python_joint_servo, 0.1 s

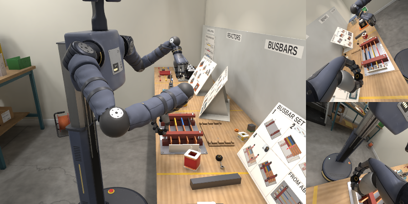R joints 53 39 -64 105 100 -100 -91, 370 -140 1000, 0 -1 -100, -90 43 0, 22, tips 16 26 124, 24 63 126, 6 63 125, -10 43 56, -22 42 51. L joints -6 57 31 121 94 -95 -35, 370 370 1121, 0 0 -100, -54 84 0, 22, tips 16 -28 125, 24 -64 125, 6 -64 125, -10 -43 56, -22 -42 51. Torso joints 819. Base. Camera 559 -986 1464, -24 90 -36, 97 25 -1
right.servo_j([0.924, 0.686, -1.117, 1.829, 1.749, -1.752, -1.594])
right.gripper.move(0.022)
right.move_thumb(0.016, 0.026, 0.124)
right.move_index(0.024, 0.063, 0.126)
right.move_middle(0.006, 0.063, 0.125)
right.move_ring(-0.010, 0.043, 0.056)
right.move_little(-0.022, 0.042, 0.051)
left.servo_j([-0.107, 0.994, 0.537, 2.107, 1.639, -1.664, -0.615])
left.gripper.move(0.022)
left.move_thumb(0.016, -0.028, 0.125)
left.move_index(0.024, -0.064, 0.125)
left.move_middle(0.006, -0.064, 0.125)
left.move_ring(-0.010, -0.043, 0.056)
left.move_little(-0.022, -0.042, 0.051)
torso.move(0.819)
base.move(0.000, 0.000, 0.000)

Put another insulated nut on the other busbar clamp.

right.servo_j([0.940, 0.632, -1.140, 1.805, 1.739, -1.780, -1.621])
right.gripper.move(0.007)
right.move_thumb(0.017, 0.042, 0.120)
right.move_index(0.022, 0.054, 0.123)
right.move_middle(0.006, 0.056, 0.122)
right.move_ring(-0.010, 0.044, 0.056)
left.servo_j([-0.108, 0.982, 0.503, 2.129, 1.579, -1.616, -0.545])
left.gripper.move(0.007)
left.move_thumb(0.016, -0.039, 0.122)
left.move_index(0.022, -0.059, 0.123)
left.move_middle(0.006, -0.059, 0.123)
left.move_little(-0.021, -0.042, 0.051)
